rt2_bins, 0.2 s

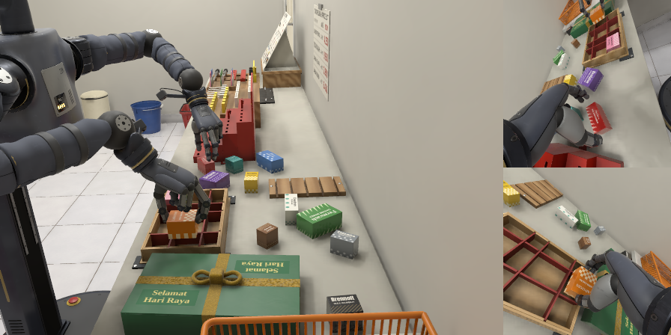R 449 -278 92, 0 1 -100, 100 1 0, 50, tips 15 14 124, 24 79 125, 6 79 125, -10 43 56, -22 42 51. L 441 168 66, 0 0 -100, -49 87 0, 80, tips 15 1 124, 23 -94 126, 6 -94 125, -10 -40 66, -21 -39 60. Base. Camera 629 -1097 535, -4 92 -38, 100 2 -4

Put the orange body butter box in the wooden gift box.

0 129 129 117 129 130 128 160 128 128 128 128 128 128 128 128 128 128 128 128 128 128 128 128 128 128 128 128 128 43 128 128 128 128 128 128 128 128 128 128 128 128 128 128 128 128 128 128
